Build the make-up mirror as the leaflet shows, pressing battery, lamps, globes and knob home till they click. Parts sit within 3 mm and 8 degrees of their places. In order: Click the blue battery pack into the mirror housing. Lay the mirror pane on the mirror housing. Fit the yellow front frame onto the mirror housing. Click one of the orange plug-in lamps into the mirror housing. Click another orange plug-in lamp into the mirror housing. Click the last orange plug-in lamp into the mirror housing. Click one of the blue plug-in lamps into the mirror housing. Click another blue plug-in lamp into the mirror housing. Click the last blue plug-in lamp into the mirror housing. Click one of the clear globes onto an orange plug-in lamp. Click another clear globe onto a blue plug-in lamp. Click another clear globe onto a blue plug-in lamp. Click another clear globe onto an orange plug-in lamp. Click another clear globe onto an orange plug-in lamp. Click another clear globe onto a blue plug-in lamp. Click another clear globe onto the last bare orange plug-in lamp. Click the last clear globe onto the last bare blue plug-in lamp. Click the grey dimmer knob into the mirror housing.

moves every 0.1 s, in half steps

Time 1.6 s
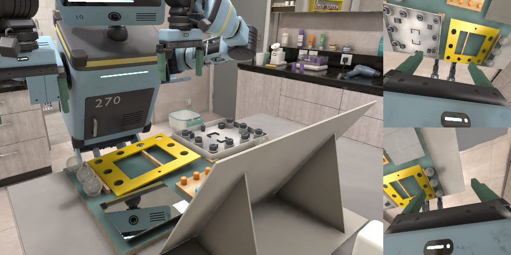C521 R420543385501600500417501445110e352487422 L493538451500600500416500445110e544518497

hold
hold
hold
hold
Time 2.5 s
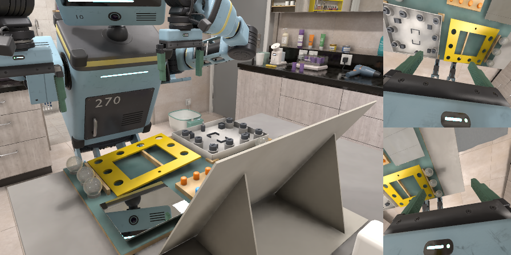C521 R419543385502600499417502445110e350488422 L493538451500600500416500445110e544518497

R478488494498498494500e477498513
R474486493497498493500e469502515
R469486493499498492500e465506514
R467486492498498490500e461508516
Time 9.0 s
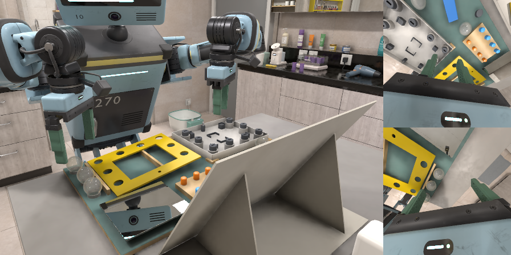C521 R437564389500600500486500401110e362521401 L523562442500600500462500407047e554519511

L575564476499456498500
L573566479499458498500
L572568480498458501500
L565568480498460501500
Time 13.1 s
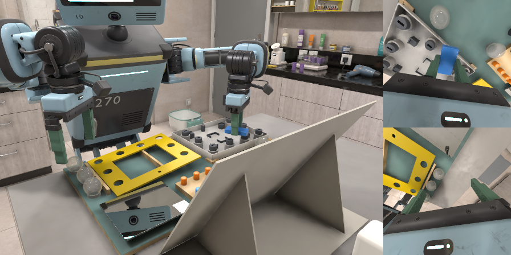C521 R437564389500600500486500401110e362521401 L535583459500600499455499411035e563532530

L471506557501536502500e509496539
L471508557500536500500
L471512557500536500500
L471516555501536502500
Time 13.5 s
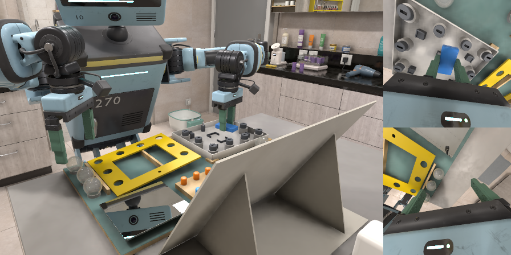C521 R437563389500600500486500401110e362521401 L528585471500600499433499426035e565532539

L475522549501532502500
L479526539500526500500
L487528522502516499500
L495528509
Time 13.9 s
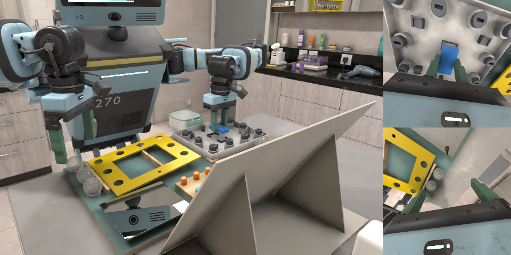C521 R437563390500600500486500401110e362521401 L524590480499600500420499441035e566535544

L501518502
L500510500
hold
L500500500
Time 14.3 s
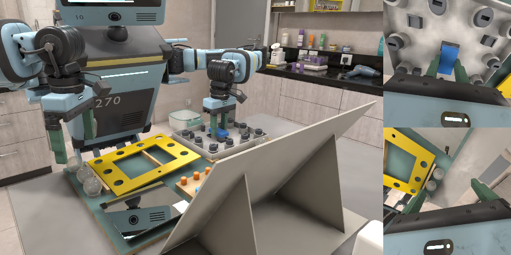C521 R437564389500600500486500401110e362521401 L524593480499600500419500441035e566536544

hold
hold
L498506501
L498512501497500499500
L498518501
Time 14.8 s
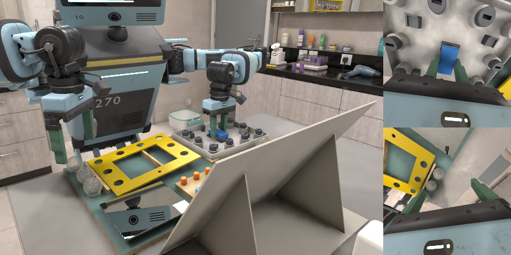C521 R437564389500600500486500401110e362521401 L524595480500600499419499441035e566537545

L501518502
L500518500
L500518500
hold
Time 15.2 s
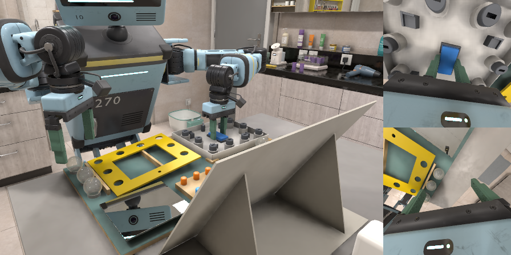C521 R437563389500600500486500401110e362521401 L524597480500600499419499441035e566538545

L501510502
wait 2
L500506500500500500514
L501502497500500500513
hold
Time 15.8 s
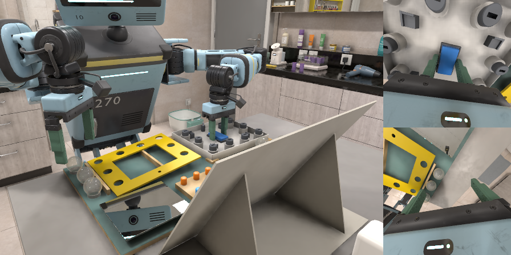C521 R437564389500600500486500401110e362521401 L524597480500600499419499441048e566539544

L500498500
hold
hold
hold
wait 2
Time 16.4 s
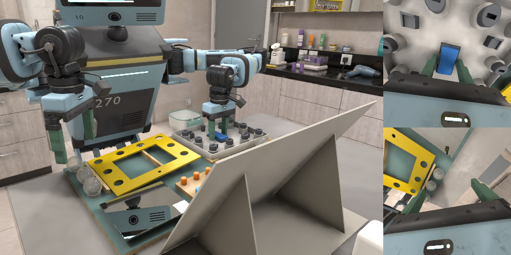C521 R437563389500600500486500401110e362521401 L524597480500600499419499441048e566539544

R506508489499492498460 L500484500500500500510e501488502
R514516477498482496460 L500468494500502500500e498476494
R525528462500468494460 L491454471500514500500e497476471
R535538449500458489465 L485452446497526499500e493478445
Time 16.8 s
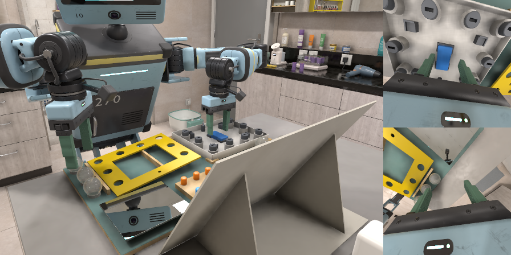C521 R442568383504600500504500400072e364522400 L523590476500600499416499446058e566535542

R541552442502450488500 L476464424497538499500e485482420
R544544439501448487500 L471470406495546498500
R544550439504446488500 L469482402495550498500
R543556442504448490500 L469490402495550498500
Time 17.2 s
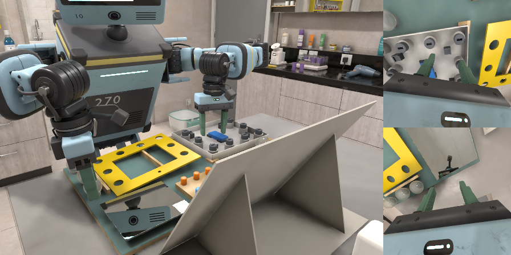C521 R451578370512599506542501409058e373530398 L516584456500600495402499478058e562532524

R538550450504456490500 L468490401493550499500
R527546461503466492500 L468490401494550500500
R517540478500480496500 L467492401494550500500e458498424
R508534493499492498500e511512500 L467496401494550500500e455496427
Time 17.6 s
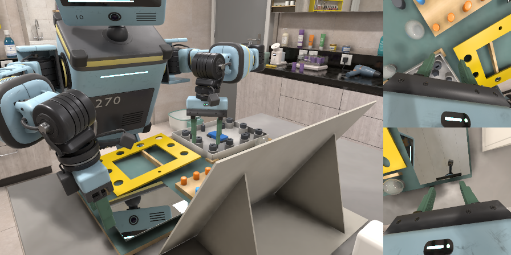C521 R456588363514598511560500420058e382537397 L509582435498600492401499516058e553532506

R501522497 L467498401494550500500
R501506497 L468498399492550501500
L467504401492550501500
L467504401494550502500
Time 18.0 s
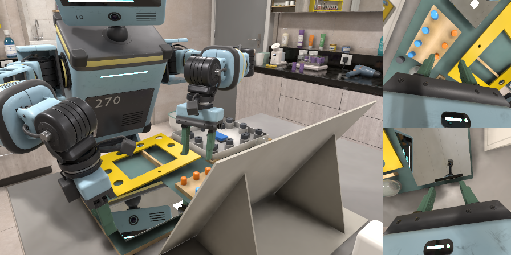C521 R456590363514598511560500420058e383537397 L502582413493599489414499551058e541533490

L468508405494550502500
L470512409494548502500
L474518420494540502500
L480524435494532502500
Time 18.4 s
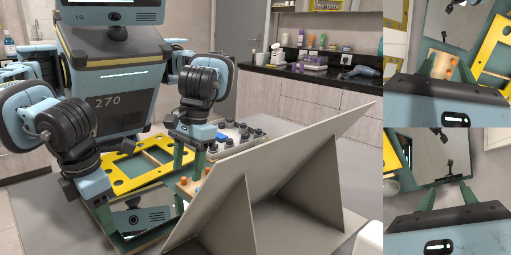C521 R456590363514598510560500420058e382537397 L496585395487599490436499576058e522536476

L489530461496520502500
L496532484
L502524495
L502512499
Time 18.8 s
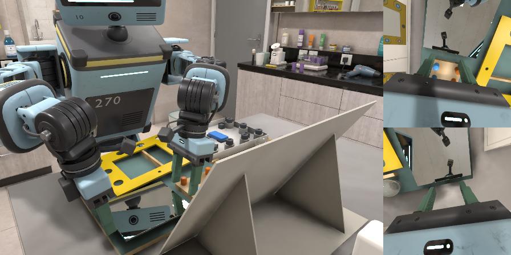C521 R456590363514598510560500420058e382537397 L495590391486598490440500580058e515540473

hold
hold
R504508498 L500510496
R505516496 L499520492498502501500
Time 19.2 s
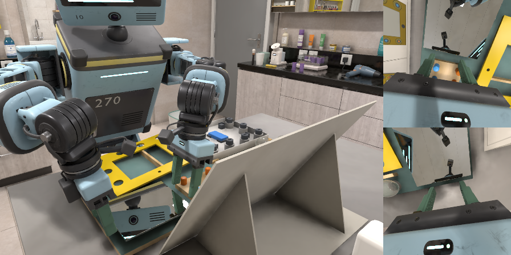C521 R457591363514598510560500420058e383537397 L495592391486598490440500580058e515540473

R505524496 L497526493
R502524499 L498524496e494504496
R503520503 L497520499
R503510503 L499510498
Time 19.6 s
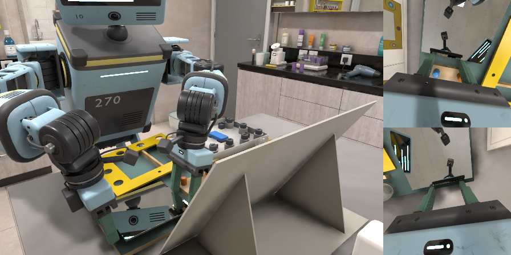C521 R457595363514598510560500420058e384539397 L494597390485598489441500581058e513542472

R506506504 L497506497
R509502505 L493502494
R509500507 L489500494
R507500508 L489500494
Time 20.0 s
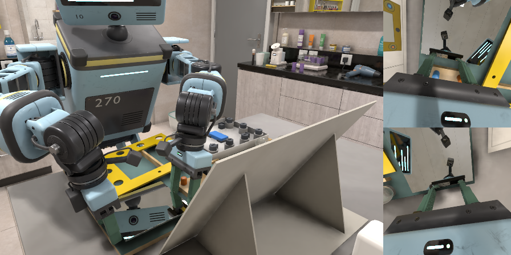C521 R458596363514599510560500420058e385540398 L494597389486598490441500581058e511542471

L489500494500500500500
R509500507
hold
hold
R509486507 L489488494
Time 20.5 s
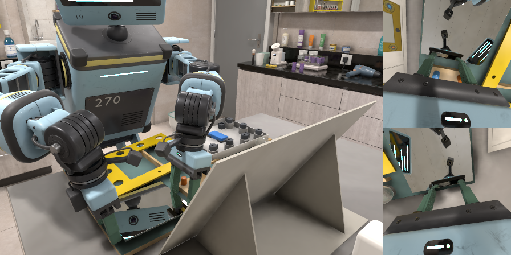C521 R458596363513599510559500420058e385540398 L494597389487599490441500581058e510542471

R510472509 L490472496
R514456518 L493454505
R522448532 L501446519
R533454556 L513454542
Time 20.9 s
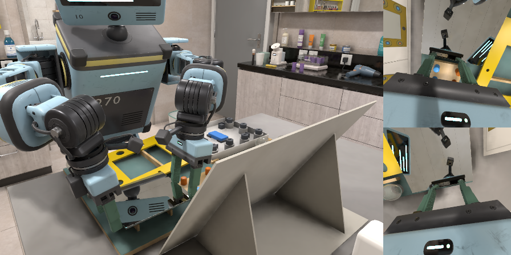C521 R459588365513599509559500420058e384537398 L495589391487599490441500581058e514538473

R543466575e507480501 L523468562
R550476586e510482503 L527478571
R549482588e517488504 L528482575e588490562
R547486589e519492503 L526486576e578490564
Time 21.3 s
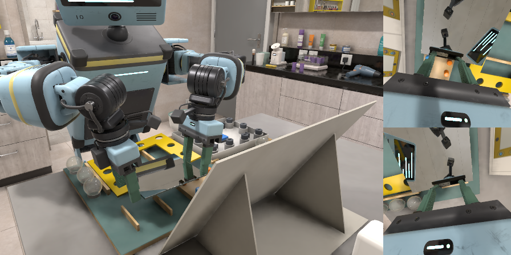C521 R467583381513599509559500420058e386533398 L502585407487599490441501581058e535536485

R549486588e521490504 L528486575
R549490590e530492505 L528490575
R549492590e528496506 L528490575
R549492590502498495500e537496507 L528490575
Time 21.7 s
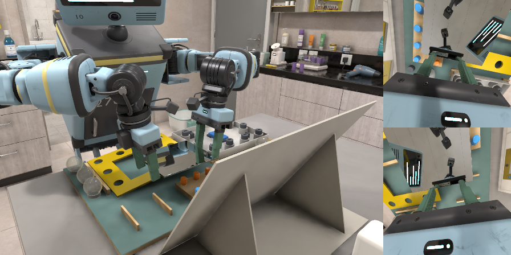C521 R475581397513599509559500420058e391531399 L511583424487599490441501581058e549535499

R549494590e538494508 L528492575
R549492590e541488511 L528492575
R548494591 L528494575
R549496590 L528496575
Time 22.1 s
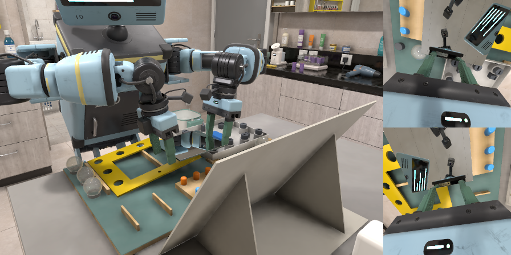C521 R483581414513599509560500420058e400529401 L519582441488599490441501581058e559536515

R549498590 L528498575
R549496590 L528498575
R548498591 L528500575
R548500591e556490527 L528500575
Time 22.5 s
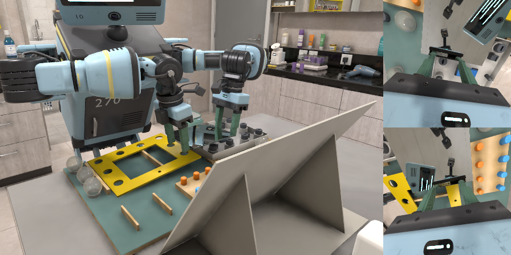C521 R492581431512599509560500420058e411529405 L527582458488599490441501581058e564537533

R548500591 L528502575
R548502591 L528502575e507498592
R548504591 L528504575
R549508590 L529508572
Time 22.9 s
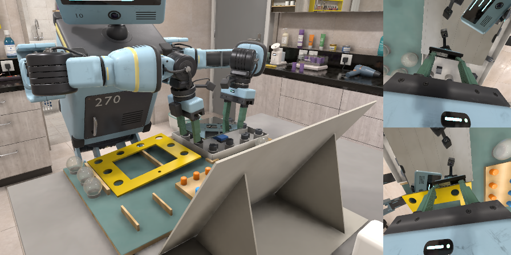C521 R500582449512599509560500420058e423527412 L535583475488599490441501581058e566537553

R549512588 L529514570
R542514578 L522516560
R534520564 L514520546
R523526540 L503526524
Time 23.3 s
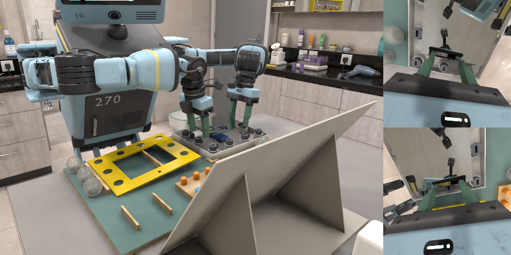C521 R507586463512599509560500420058e433529420 L542587489488599490441501581058e564539570

R513526523 L494528507
R510516513 L490518496
R509508511 L491508493
hold
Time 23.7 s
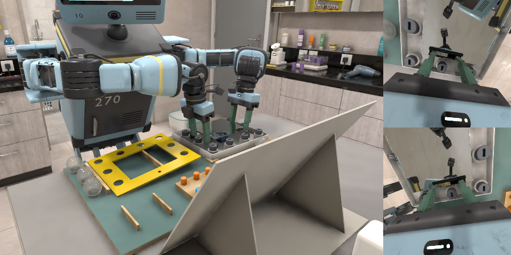C521 R508590464512599509560500420058e434532420 L543591491488599490441501581058e563540572

L489500494
hold
hold
R510504509e503498503 L489504494
R510510509505498496500 L489510494500500504500
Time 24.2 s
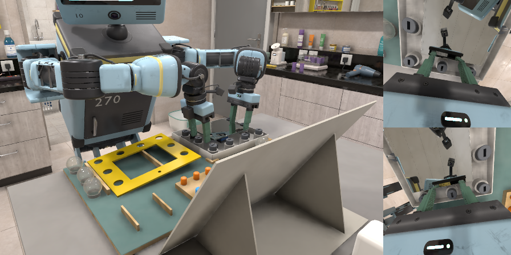C521 R508591464512599509560500420058e434532420 L543592491488599490441501581058e563541572

R508514510 L489514494
R507512508 L488512492
R508510510 L488512492
R508508510 L489510494
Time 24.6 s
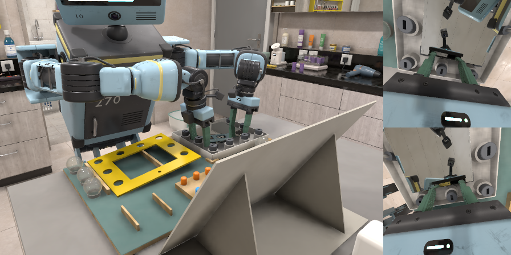C521 R508594464512599511560501420058e434534420 L543595491487599491441500580058e563542571

L489506494
R508504510 L489502494497500503500
hold
hold
R508496510 L491494493
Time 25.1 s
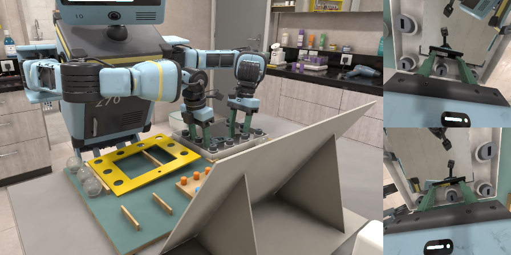C521 R508594464513599511560501420058e434534420 L543596491487599491440499580058e563542571

R508488510 L491486493
R508480510 L491480493
R508480510 L489480494
R508486510 L489486494
